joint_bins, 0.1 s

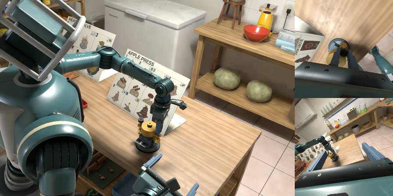R joints -11 29 62 138 -78 82 -8, 327 -343 357, 81 56 -18, 50 -82 -28, 110. L joints 83 23 -92 83 83 -85 -161, 504 82 126, 0 0 -100, -67 -74 0, 23. Torso joints 407. Base. Camera 3 -795 949, 37 75 -55, 92 -39 8

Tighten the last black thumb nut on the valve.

128 128 128 128 128 128 128 255 128 128 128 128 128 128 135 0 128 128 128 128
